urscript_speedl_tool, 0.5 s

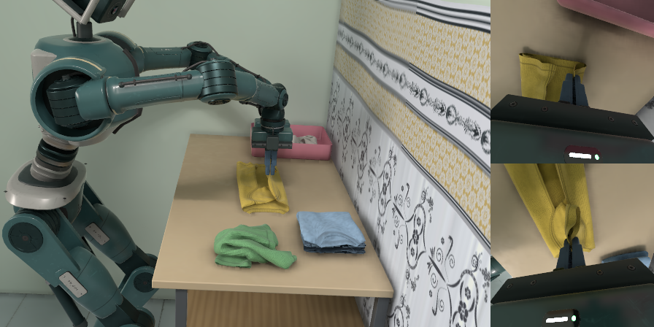R 103 553 1366, 3 100 0, 100 -3 2, 3. L 116 600 1604, 0 100 0, 100 0 4, 2. Base. Camera 646, 2 37 93, 100 -6 0

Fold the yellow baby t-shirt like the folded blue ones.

speedl(in_tool([0.004, 0.083, -0.031, -0.09, 0.00, 0.00]), a=5) # right
rq_move(253) # right
speedl(in_tool([0.001, 0.045, -0.011, 0.00, 0.00, 0.00]), a=5) # left
rq_move(255) # left
set_base([0.000, 0.000, 0.000])
